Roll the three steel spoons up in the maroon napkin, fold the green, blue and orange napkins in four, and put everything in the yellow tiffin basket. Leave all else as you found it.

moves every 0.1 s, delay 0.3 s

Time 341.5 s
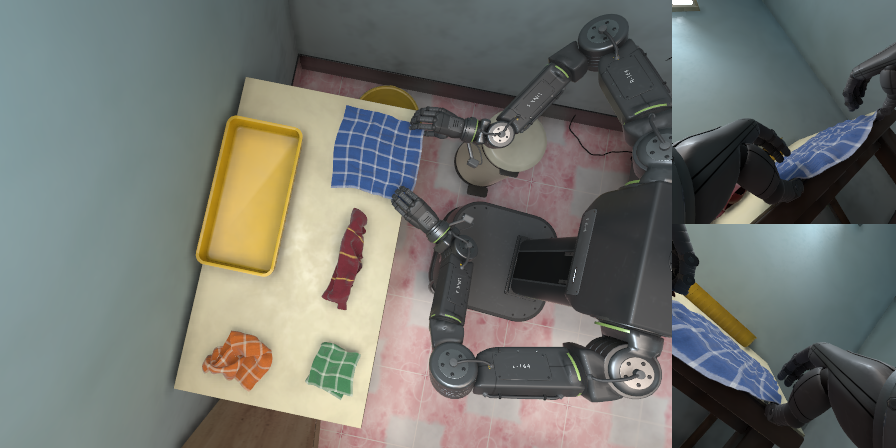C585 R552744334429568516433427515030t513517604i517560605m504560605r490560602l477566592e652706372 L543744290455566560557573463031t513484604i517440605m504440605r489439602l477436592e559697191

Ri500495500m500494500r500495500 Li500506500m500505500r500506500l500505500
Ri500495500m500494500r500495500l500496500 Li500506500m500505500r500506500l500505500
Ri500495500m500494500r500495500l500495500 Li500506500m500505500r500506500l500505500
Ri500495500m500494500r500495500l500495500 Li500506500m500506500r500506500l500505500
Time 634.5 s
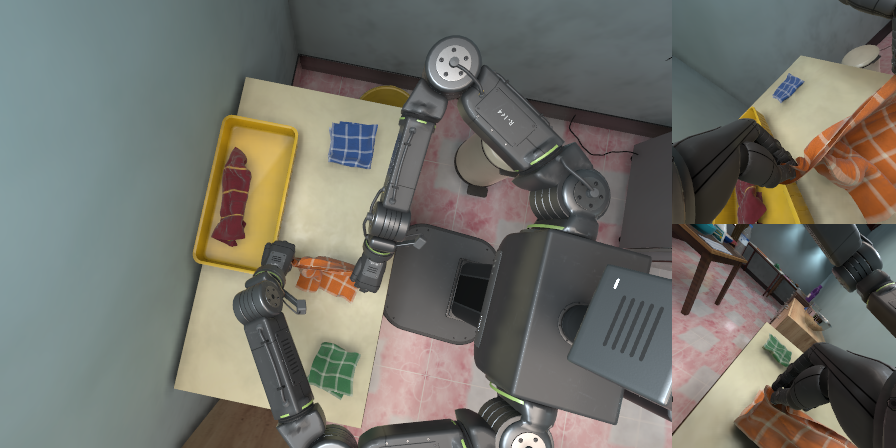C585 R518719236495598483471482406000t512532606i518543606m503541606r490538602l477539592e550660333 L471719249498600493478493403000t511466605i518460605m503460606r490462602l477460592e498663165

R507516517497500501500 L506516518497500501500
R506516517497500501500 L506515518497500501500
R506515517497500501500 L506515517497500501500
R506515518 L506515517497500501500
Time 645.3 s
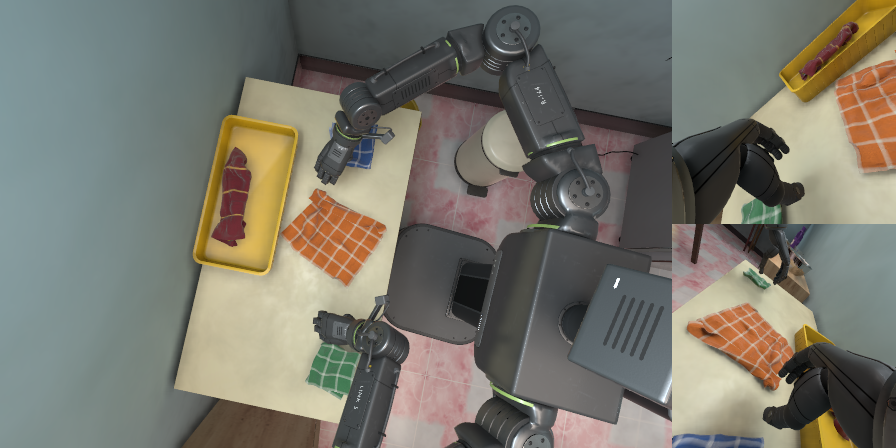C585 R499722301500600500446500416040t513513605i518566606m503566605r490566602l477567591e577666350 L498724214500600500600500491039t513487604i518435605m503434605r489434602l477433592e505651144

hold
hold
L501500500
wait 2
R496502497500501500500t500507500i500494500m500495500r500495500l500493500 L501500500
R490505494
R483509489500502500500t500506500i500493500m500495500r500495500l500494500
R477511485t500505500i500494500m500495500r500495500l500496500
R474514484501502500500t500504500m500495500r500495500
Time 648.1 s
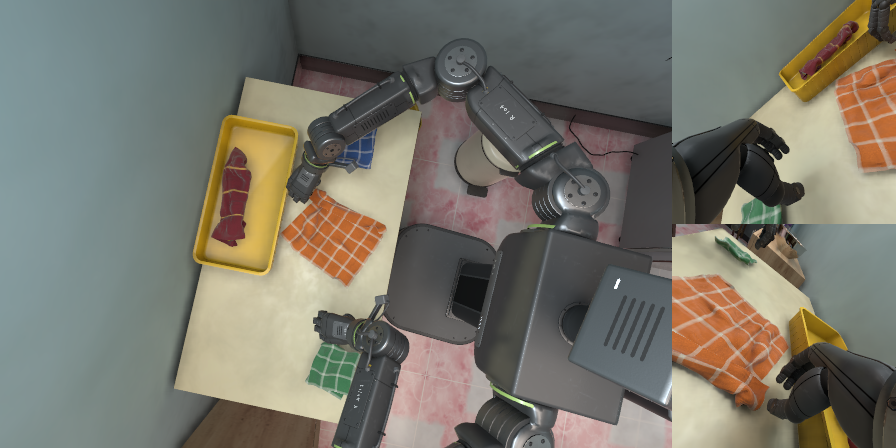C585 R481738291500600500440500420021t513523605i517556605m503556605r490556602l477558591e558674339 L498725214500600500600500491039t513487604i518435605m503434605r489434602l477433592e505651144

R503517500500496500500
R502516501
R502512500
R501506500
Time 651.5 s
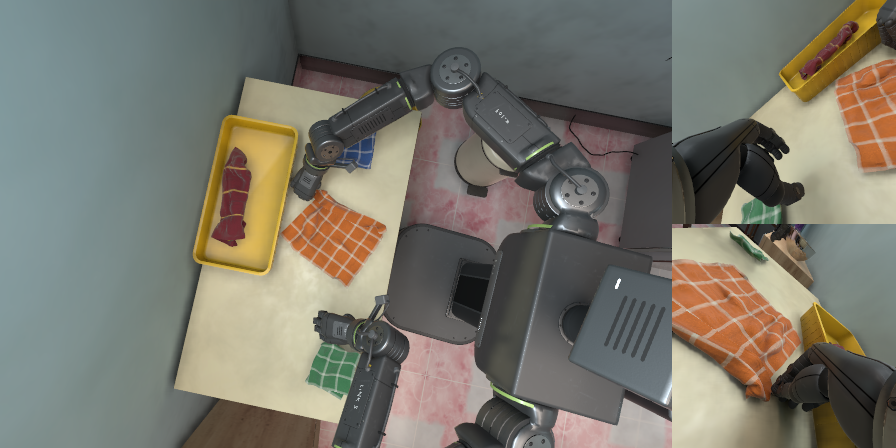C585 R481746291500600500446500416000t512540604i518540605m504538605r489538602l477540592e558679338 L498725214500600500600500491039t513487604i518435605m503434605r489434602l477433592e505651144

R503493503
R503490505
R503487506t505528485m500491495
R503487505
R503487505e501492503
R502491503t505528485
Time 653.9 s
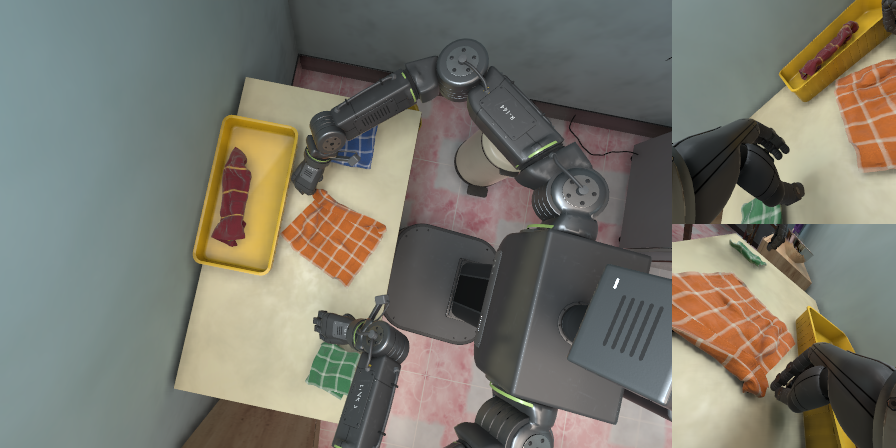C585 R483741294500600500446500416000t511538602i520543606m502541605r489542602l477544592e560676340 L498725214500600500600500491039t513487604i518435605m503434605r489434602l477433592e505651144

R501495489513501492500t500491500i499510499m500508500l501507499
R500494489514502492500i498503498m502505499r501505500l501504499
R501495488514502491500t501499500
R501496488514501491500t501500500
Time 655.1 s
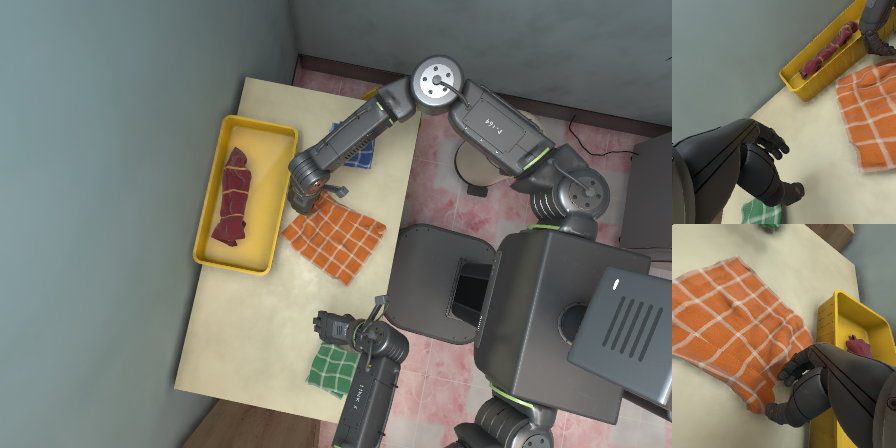C585 R484740287522592532447539424030t513518605i518561605m504560605r490561602l477563591e545667329 L498725214500600500600500491039t513487604i518435605m503434605r489434602l477433592e505651144

R502506500
R502504500
hold
hold
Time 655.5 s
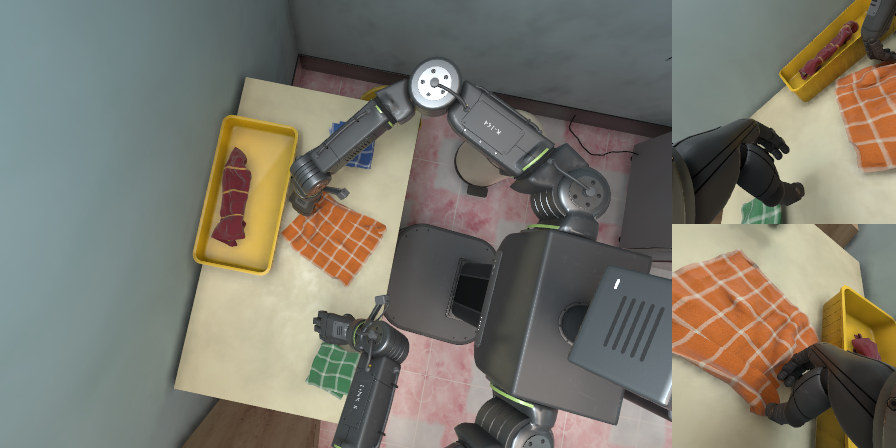C585 R484743287522592532448539424030t513518605i518561605m504560605r490561602l477563591e544668328 L498725214500600500600500491039t513487604i518435605m503434605r489434602l477433592e505651144

R501500500
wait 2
R501499500
R502499501
R503499503
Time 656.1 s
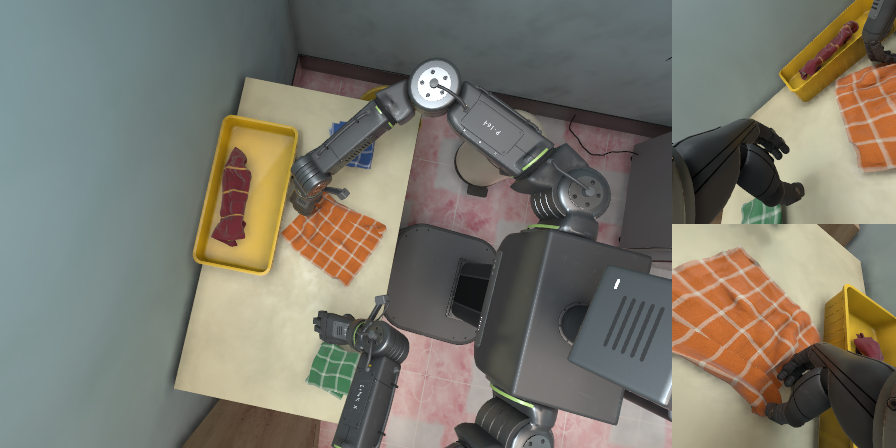C585 R484744287522592532448539424030t513518605i518561605m504560605r490561602l477563591e545669328 L498725214500600500600500491039t513487604i518435605m503434605r489434602l477433592e505651144

R505499505
R507499506
R508499507
R508499507
R508500508
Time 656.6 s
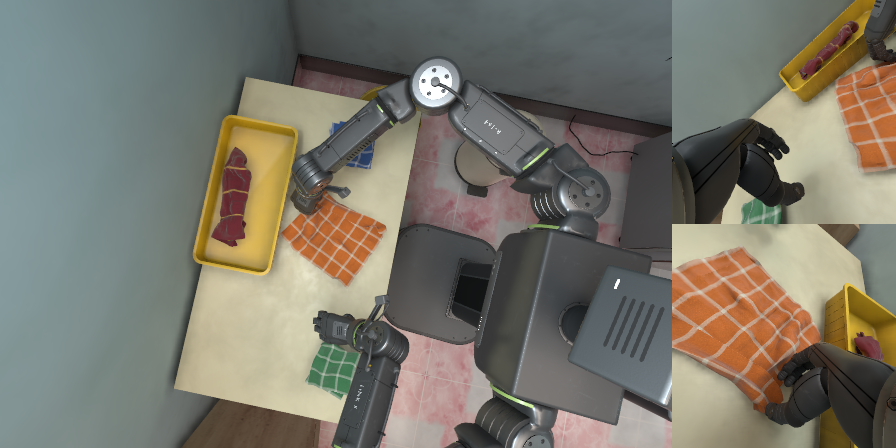C585 R485744288522592532448539424030t513518605i518561605m504560605r490561602l477563591e545669329 L498725214500600500600500491039t513487604i518435605m503434605r489434602l477433592e505651144

R508500507
R508500507
R508499507
R507499507
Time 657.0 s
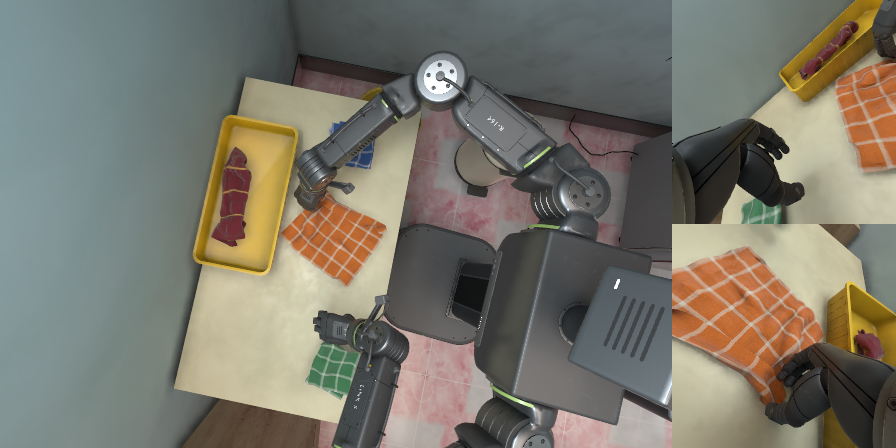C585 R487744290522592532448539424030t513518605i518561605m504560605r490561602l477563591e547668331 L498725214500600500600500491039t513487604i518435605m503434605r489434602l477433592e505651144

R507499507
R507499507
R506499506
R505499505
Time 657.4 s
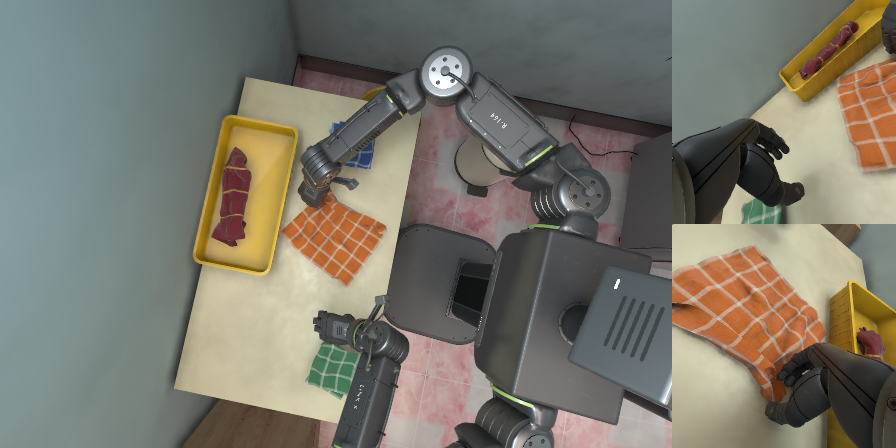C585 R490744293522592532448539424030t513518605i518561605m504560605r490561602l477563591e550668333 L498725214500600500600500491039t513487604i518435605m503434605r489434602l477433592e505651144

R504500503
R503500502
hold
hold
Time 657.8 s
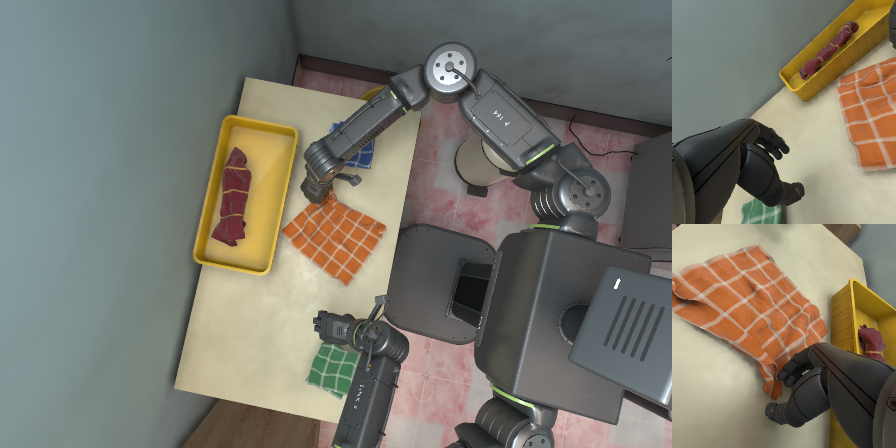C585 R491744295522592532447539424030t513518605i518561605m504560605r490561602l477563591e552668335 L498725214500600500600500491039t513487604i518435605m503434605r489434602l477433592e505651144

hold
R503499500
R504499502
R506499503
R507499505
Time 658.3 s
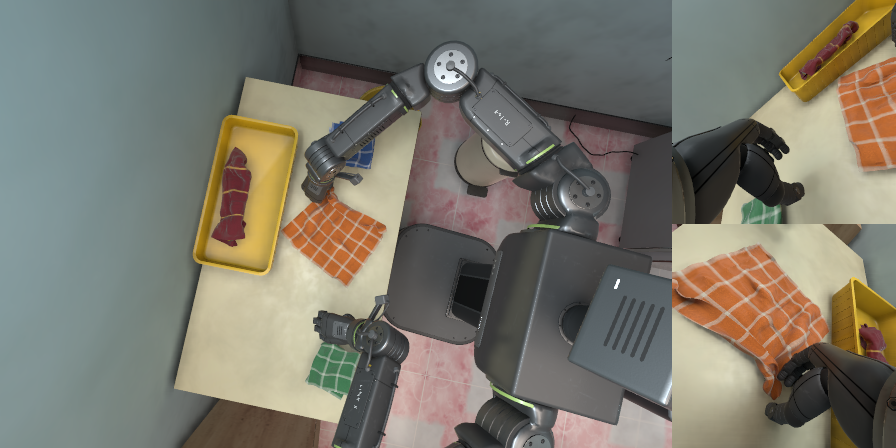C585 R492744295522592532448539424030t513518605i518561605m504560605r490561602l477563591e552668335 L498725214500600500600500491039t513487604i518435605m503434605r489434602l477433592e505651144

R508499506
R509499506
R509500506
R508500506
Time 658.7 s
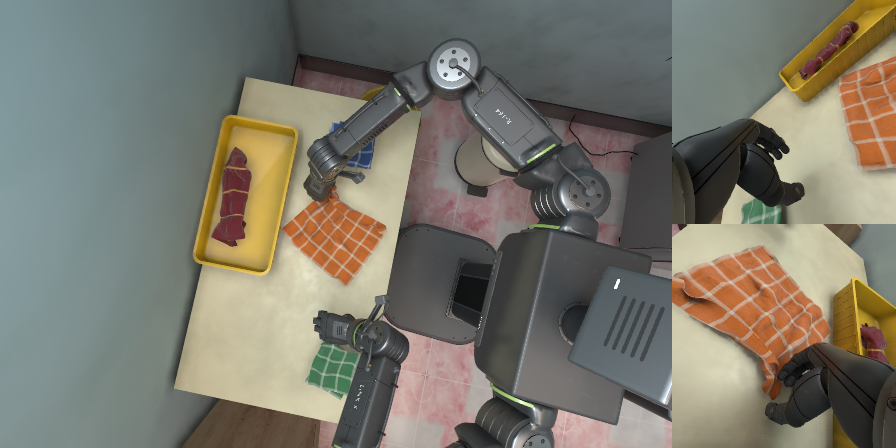C585 R493744296522592532448539424030t513518605i518561605m504560605r490561602l477563591e553668336 L498725214500600500600500491039t513487604i518435605m503434605r489434602l477433592e505651144

R508500506
R508499505
R508499506e505496504
R508499506
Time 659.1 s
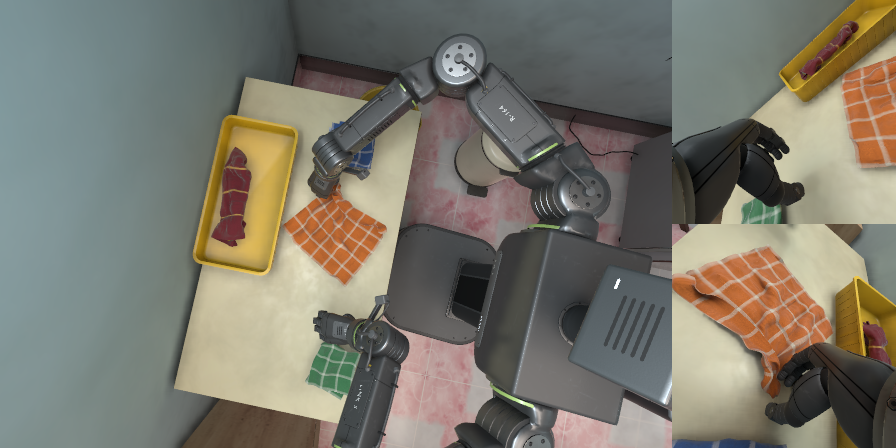C585 R496744298522592532447539424030t513518605i518561605m504560605r490561602l477563591e556668338 L498725214500600500600500491039t513487604i518435605m503434605r489434602l477433592e505651144

R508499506
R508499506
R509499507
R509500507
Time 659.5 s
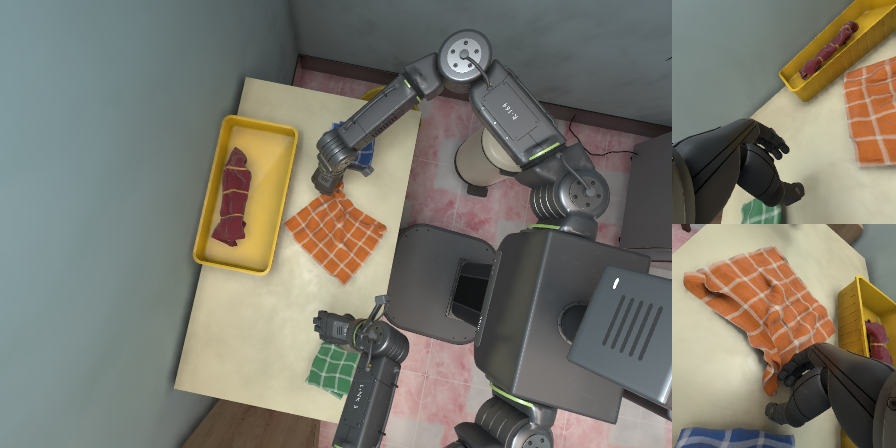C585 R498744300522592532448539424030t513518605i518561605m504560605r490561602l477563591e558667340 L498725214500600500600500491039t513487604i518435605m503434605r489434602l477433592e505651144

R508499506
R506500505
R505499504
R504499502
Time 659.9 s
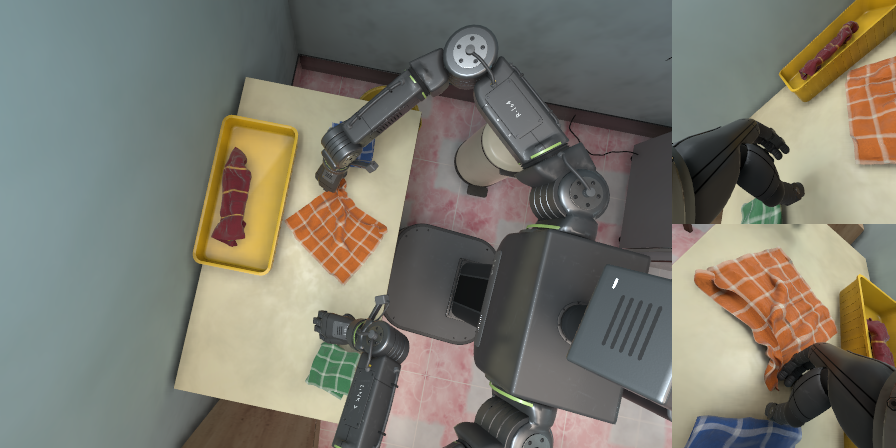C585 R501744302522592532448539424030t513518605i518561605m504560605r490561602l477563591e561667342 L498725214500600500600500491039t513487604i518435605m503434605r489434602l477433592e505651144

R503499501
hold
hold
hold
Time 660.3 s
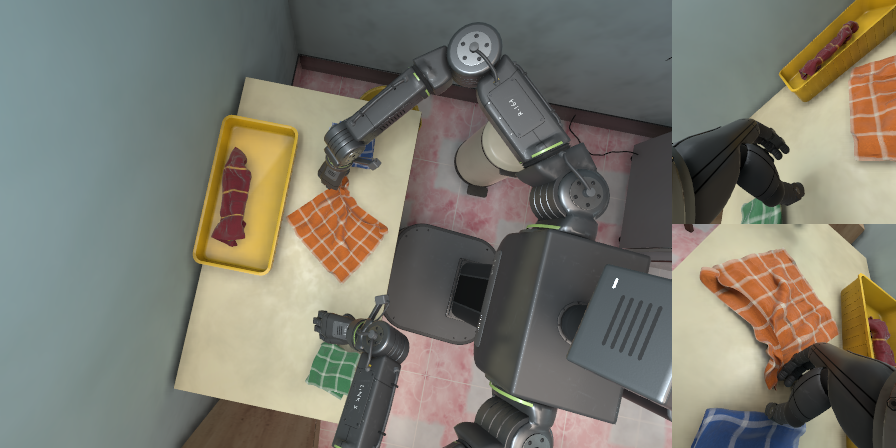C585 R502744304522592532448539424030t513518605i518561605m504560605r490561602l477563591e562667343 L498725214500600500600500491039t513487604i518435605m503434605r489434602l477433592e505651144

R500496500499501501500t500498500i500502500m500502500r500502500l500502500 L503500505500499500500t500497500i500501500m500501500r500503500l500502500e496492512
R499491499497501502500 L506501511500497500500t501489498i500506499m500503499e492486525
R498485498496503503500 L510501520500495500500t500497500i500502500m500501500e489478543
R497482496494504504500 L513502527500493500500t501490498i500506499m500504499e489476555
R495481493493505505500 L515502531500492500500t500504501i500499500m500501500e492475564
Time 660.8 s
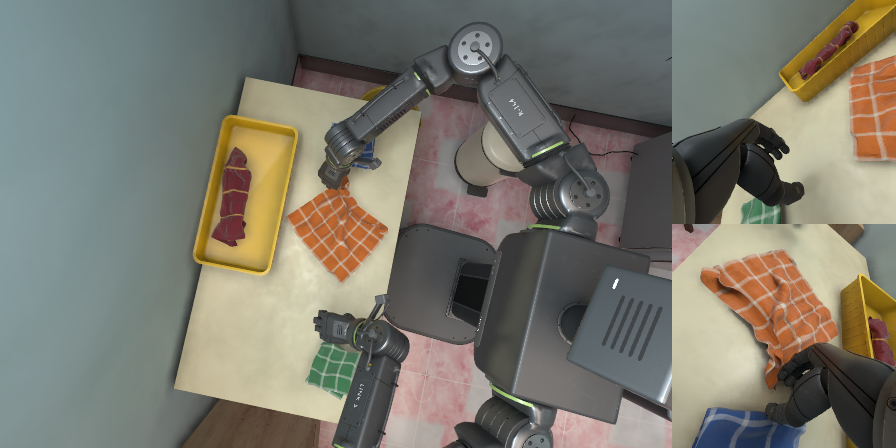C585 R502743304522592532447539424032t513517605i518562605m504561605r490562602l477564591e563667343 L498725215500600500600500492037t513485604i518435605m503435605r489436602l477434592e505651145

R493483490493506506500 L516502532500490500500e497477568
R493486488493506506500 L516503532500489500500e501479567
R493489487493506506500 L516503531500487500500e505483565
R492490486493507506500 L516503531500485500500e509487563
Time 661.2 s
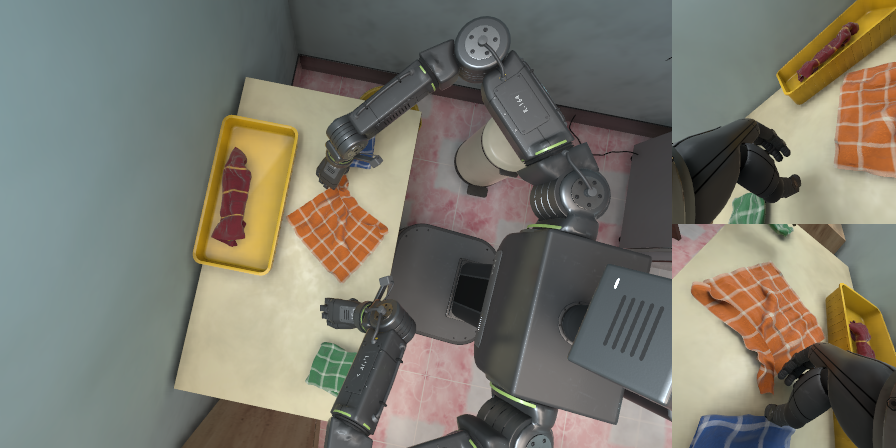C585 R500738302519595525442531425034t513516605i518563605m504562605r490563602l477564591e565665344 L502726223500600500600500500029t513480604i518439605m503438605r489437602l477435592e501644161

R492492486493507506500 L516503530500484500500e511490558
R493495487493507506500 L515504529500483500500e513494554
R493498487494508506500 L515505528500483500500e515497550
R493501488494508506500 L515507528501483500500e516502548
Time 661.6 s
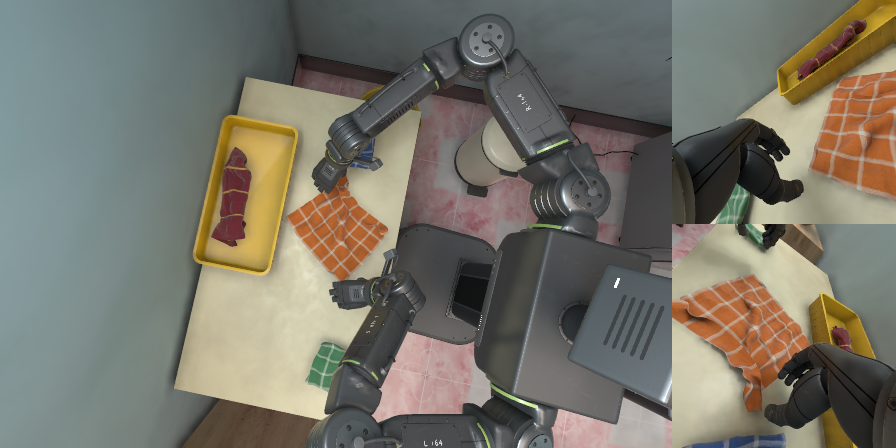C585 R497735298514598516435521427034t513516605i518563605m504562605r490563602l477565591e566665345 L507727234500600499599500515033t513484604i518438605m503437605r489437602l477435592e502637182

R493503488495508506500 L515510528501483500500e516505545
R493506489495508506500 L515514527501484500500e515510542
R494508489495509506500 L515517526500485500500e515514540
R495508490496508505500 L513518522500487500500e513517534
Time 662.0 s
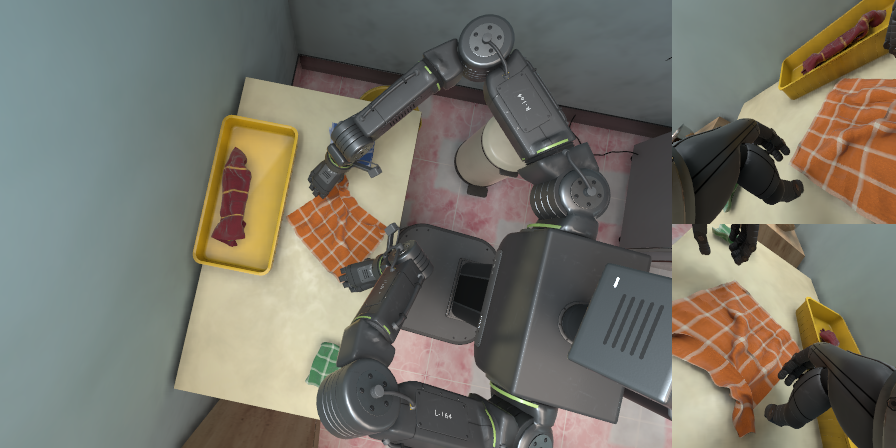C585 R495734294509599508428512432034t513516605i518563605m504562605r490563602l477565591e567666345 L512729243500600499594500533034t513484604i518438605m503437605r489437602l477435592e507636200

R496507491496507505500 L511517519500489500500e511516528
R497505493497505504500 L508514514501492500500e508514520
R498504494498504503500 L506511510501494500500e506512515
R499502496 L504506505
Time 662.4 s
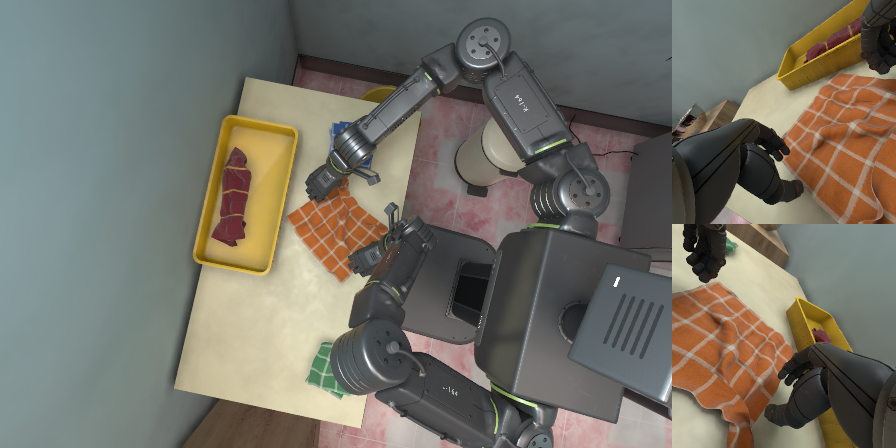C585 R492737291503600502421504439034t513516605i518563605m504562605r490563602l477565591e566667345 L516734252500600499587500549034t513484604i518438605m503437605r489437602l477435592e512640213

hold
hold
L501500499
hold
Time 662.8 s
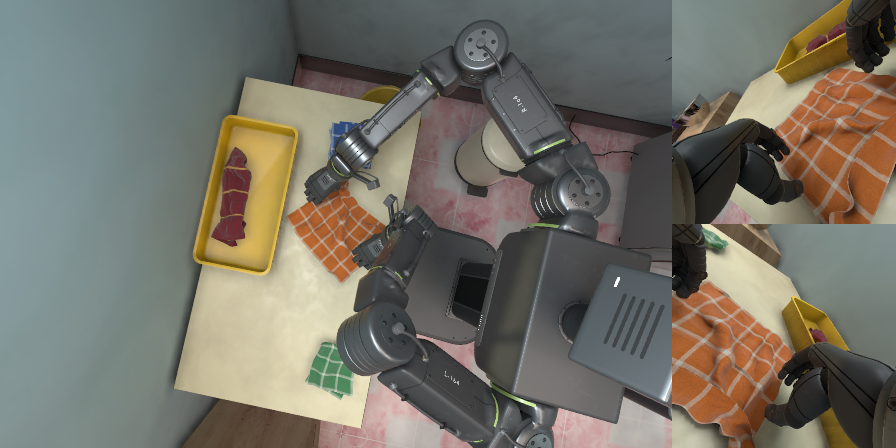C585 R491738289500600500419500442034t513516605i518563605m504562605r490563602l477565591e566669345 L518738255500600500584500555034t513484604i518438605m503437605r489437602l477435592e514643219

hold
R501505499 L500505499
R501510499 L500510499
R501515499 L500515499
R501517499 L501516499e498518504
R500517499 L501517499e497517502
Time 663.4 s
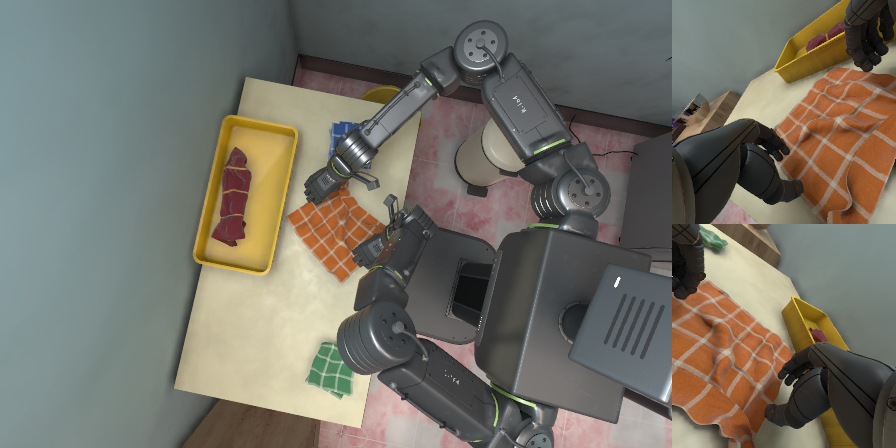C585 R491738289500600500418500442034t513516605i518563605m504562605r490563602l477565591e566669345 L518738255500600500584500555034t513484604i518438605m503437605r489437602l477435592e514644219

R500516499 L501516498e497518502
R501511498 L501511498
hold
hold
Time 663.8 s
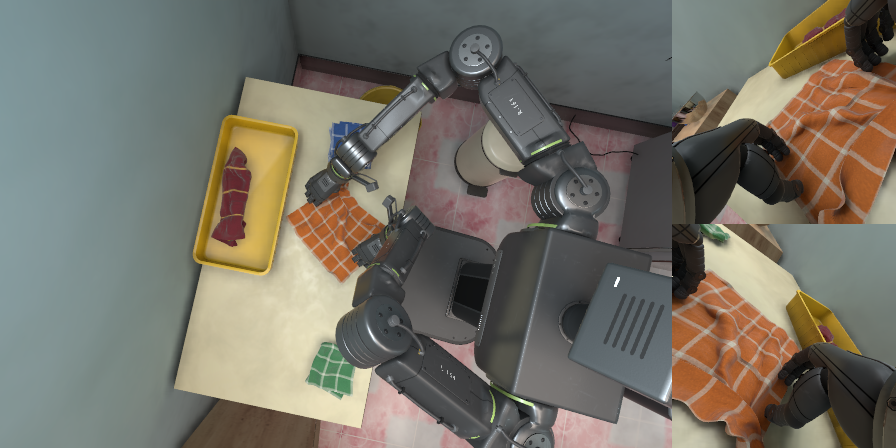C585 R491745289500600500419500442034t513516605i518563605m504562605r490563602l477565591e565672344 L518744255500600500584500555034t513484604i518438605m503437605r489437602l477435592e514648220

R501502499m500501500 L500501499t499500500
hold
Lm500500501
Rt501505500i500495500m500496500r500495500l500494500 Lt499496500i500504500m500504500r500505500l500503500
hold
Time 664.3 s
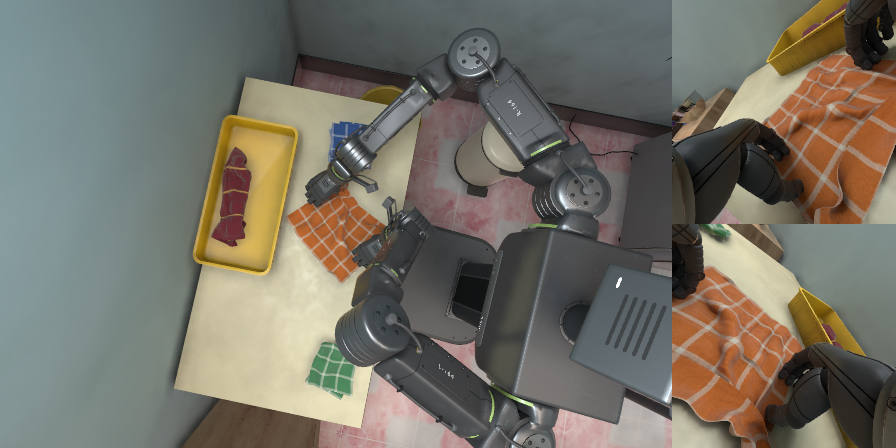C585 R491746289500600500419500442034t512516604i517563605m504562605r490563602l477565591e565673344 L518746255500600500584500554033t513484604i518438605m503437605r489437602l477435592e513651220

Ri500495500m500496500r500494500l500494500 Lt500496500m500504500r500505500l500503500
Rt500505500i500495500m500496500r500494500l500495500 Lt500496500i500503500m500504500r500505500l500504500
Ri500495500m500496500r500494500l500495500 Lt500496500i500503500m500504500r500505500l500504500
Rt500505500i500495500m500496500r500494500l500495500 Lt500496500i500503500m500504500r500505500l500504500
Rt500505500i500495500m500496500r500494500l500495500 Lt500495500i500503500m500504500r500505500l500505500
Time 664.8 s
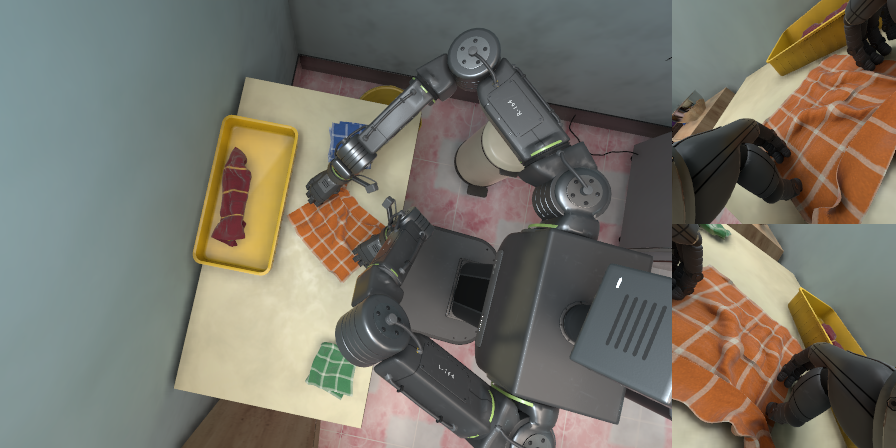C585 R491746289500600500419500442027t512519604i517558605m504558605r490558602l477559591e565673344 L518746255500600500584500554028t513482604i518441605m503441605r489442602l477438592e513651220

Rt500505500i500495500m500496500r500494500l500496500 Lt500495500i500503500m500504500r500505500l500505500
Rt500506500i500494500m500496500r500494500l500496500 Lt500495500i500503501m500504501r500505500l500506500
Rt501506500i500494500m500496500r500494500l500496500 Lt500494500i500503501m500504501r500505500l500506500
Rt501506500i500494500m500496501r500494500l500495500 Lt500494500i500505500m500505500r500505500l500506500
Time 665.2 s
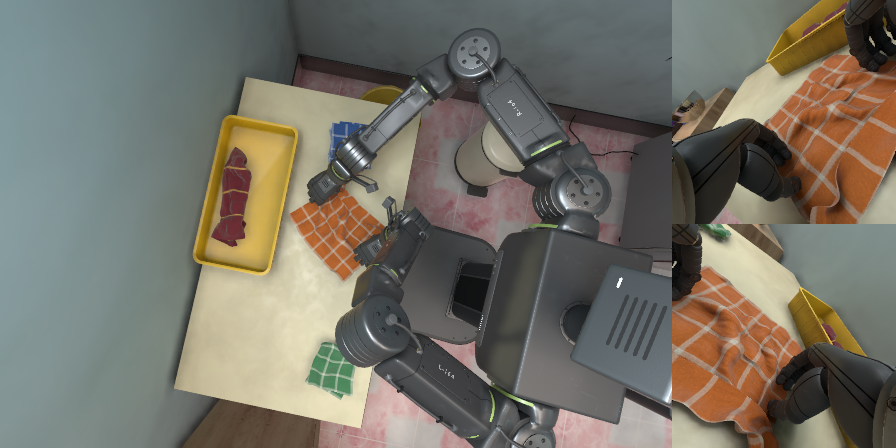C585 R491746289500600500418500442018t512522605i517553605m504554605r490551603l477552591e565673343 L518746255501600500584499554021t512479605i517445605m503446605r489448602l477443592e513651220

Rt501506500i500494500m500496501r500494499l500495500 Lt500494500i500506500m500506500r500505500l500506500
Rt500506500i500494499m500495500r500495499l500495500 Lt500494500i500506500m500506500r500505500l501506499
Rt500507499i500493498m500494499l500495500 Lt500494500i500506500m500505500r500506500l501507499
Rt500504499m500494499l501496500 Lt500493499i500506499m500506499l500506500
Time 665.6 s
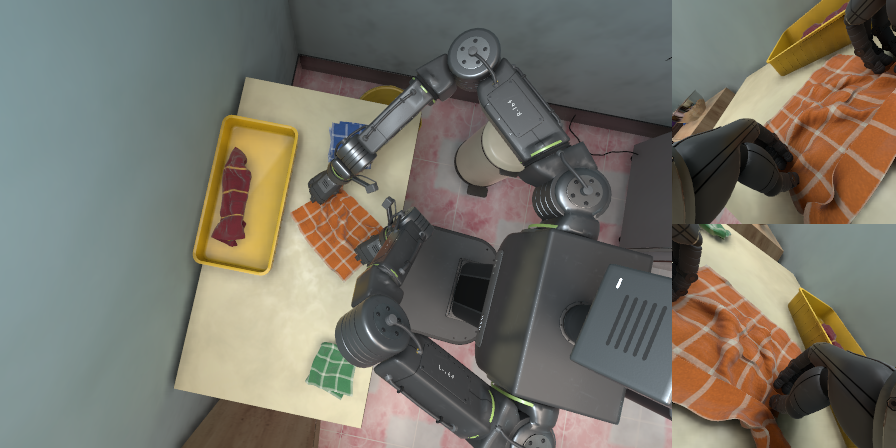C585 R491746289500600500419500442007t512528605i517547606m504549605r490543603l476547592e565673343 L518746255500600500584500555011t512473605i517449606m503451606r489454602l476450592e513651220

Rt500503499m500494500 Lt500492499i500507498m500506499l500504500
Ri500499500m500495500 Lt500496499i500507498m500502499
Rt501515495i499494498m500498498
Rt502526490i498488495m500496497 Lt501488496i499505498m501504498
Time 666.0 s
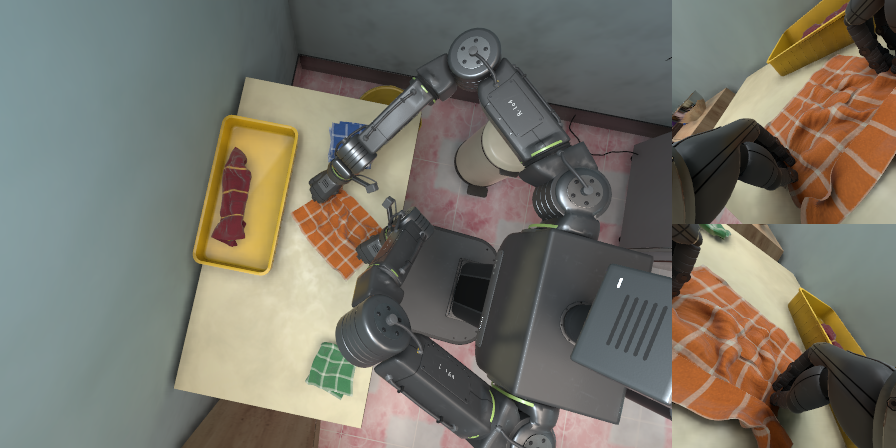C585 R491746289500600500418500442000t513530605i518543606m504543605r490538602l476541592e565673344 L518746255500600500584500554002t512470606i518455606m503456606r489461603l477458592e513651220

Rt504534483i498483492m501493495 Lt502476491i499510496m501507497
Lt504467485i498515493m501510496
Lt504466483i498516492m500509495
Lm500509495
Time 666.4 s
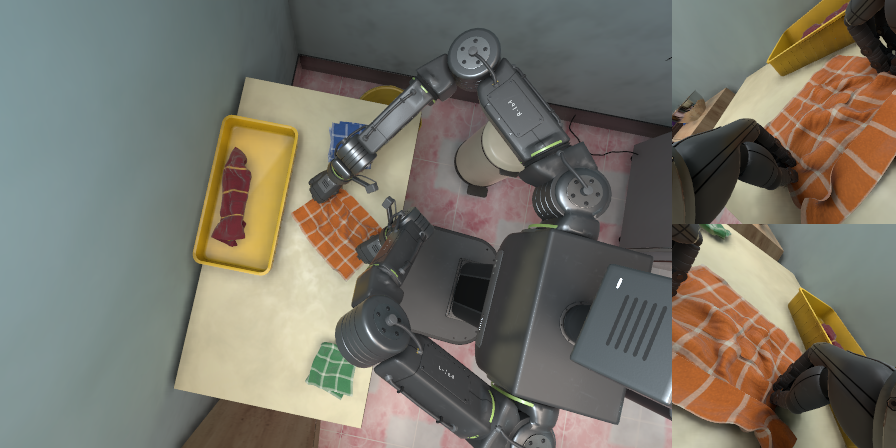C585 R491746289500600500419500442000t513531605i517542605m503541605r490538602l477540592e565673344 L518746255500600500584500554001t512471606i518457606m503457606r489462602l477460592e513651220

hold
hold
hold
hold
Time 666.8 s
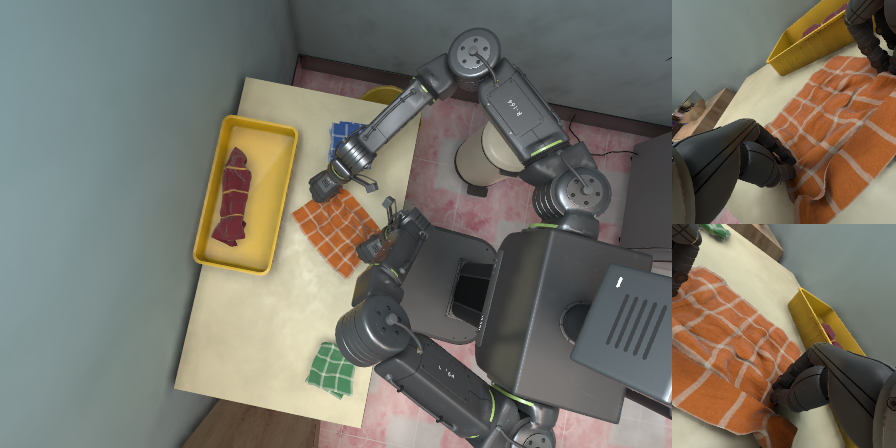C585 R491746289500600500418500442000t514532605i518542605m506543606r490538602l477540592e565673344 L518746255500600500584500554000t511465605i518456606m501458605r489462602l477460592e513651220

hold
R500498499500501500500 L499497499
R500494499500502500500 L499493499500501501500
R499489500 L498489499500502501500
R499486500499502501500 L498486499e502487498
R500484500499502501500 L498485498499502501500
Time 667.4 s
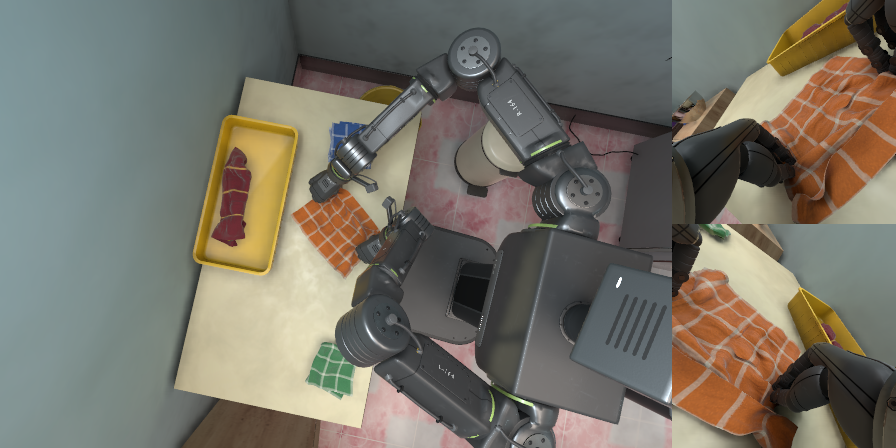C585 R491746289500600500418500442000t514532605i518542605m506543606r490538602l477540592e565673344 L518746255500600500584500554000t511465604i518456606m502458605r489462602l477460592e513651220

R500484499499503501500 L498485498499503501500
R499485499500503501500 L498485499
R499486499 L498486499
R499490499 L499490499500502500500
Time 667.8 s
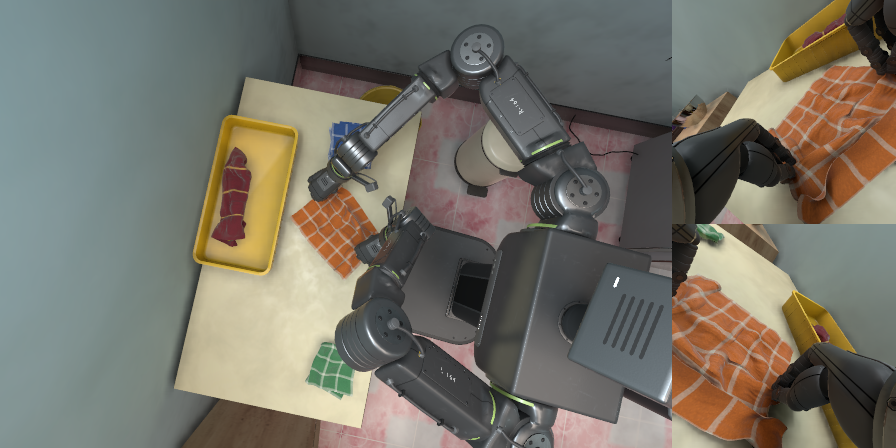C585 R491742289499600499417499444000t513536604i518542605m506542605r490538602l477540592e566671344 L517741255499600499585501553000t511465604i518456606m502458605r489462602l477460592e513647219

hold
hold
R501499499 L500499499
hold
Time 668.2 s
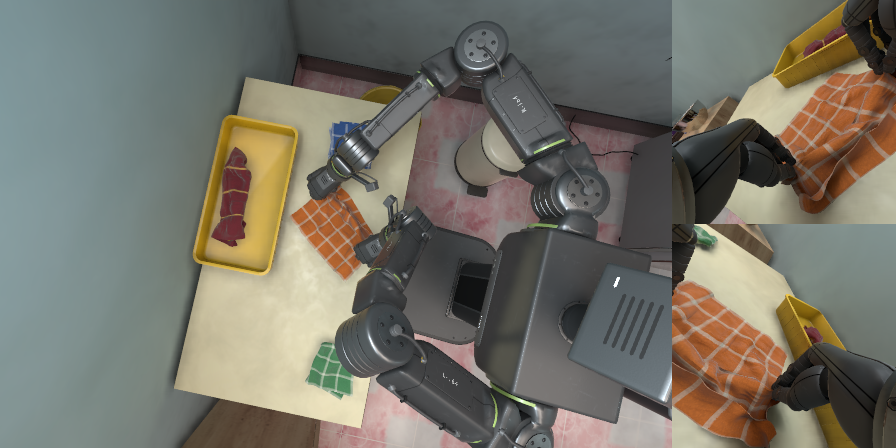C585 R490738290499600499416498446000t513536604i518542605m506542605r490538602l477540592e567670345 L516737255499600499586501550000t511465604i518456606m502458605r489462602l477460592e514644218

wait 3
L500500498
hold
hold
R500497499500502501500 L497497497500502501500
R499494499499504501500 L494494495500504501500
R499490498499506501500 L488490492499507501500
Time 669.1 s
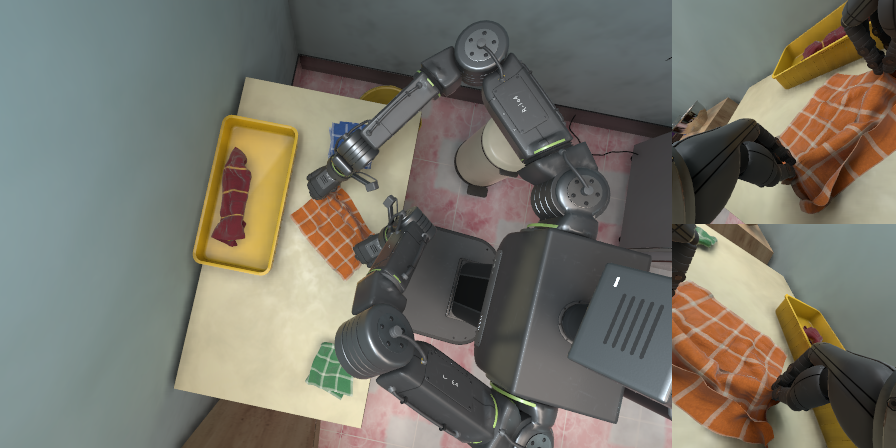C585 R490737290499600499416498446000t513536604i518542605m506542605r490538602l477540592e567670345 L516737255499600499587501550000t511465604i518456606m502458605r489462602l477460592e513643218

R498487497499507502500 L485487490499509501500e493490483
R498486497499508502500 L482485489499511502500e490490478
R497485497499509502500 L481485489499512502500e489492476
R497485497499509502500 L481485489499512503500e489492475
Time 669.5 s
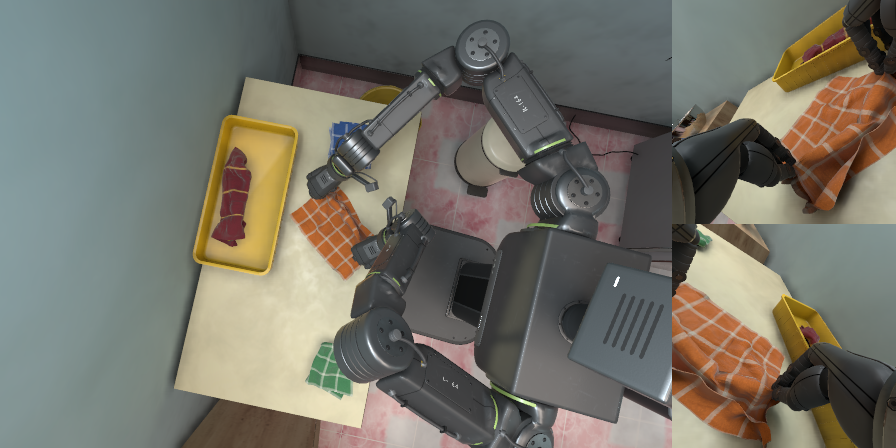C585 R490736290498600498414497449000t513536604i518542605m506542605r490538602l477540592e567670345 L514736254498600499588502547000t511465604i518456606m502458605r489462602l477460592e513642216

R498485497500509502500 L481485489499512502500e490492474
R498485497500509502500 L480485489500512503500e493490475
R498486497500510502500 L480486489500513502500e498483478
R498486496499510502500 L480486489500513502500e500481479
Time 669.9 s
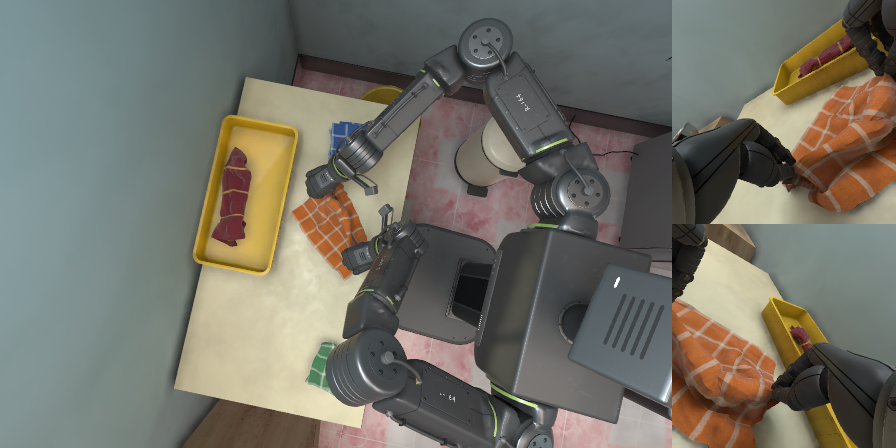C585 R489732289496600498410495456000t514536604i518542605m506542605r490538602l477540592e568669346 L509732251496600498593504537000t511465604i518456606m502458606r489462602l477460592e510639209

R497485496499511502500 L480486490500513502500
R498485495500511502500 L479486490499513502500
R498486495500512502500 L478487490500514502500
R498487495500512502500e494497497 L478487490500515502500m502510495
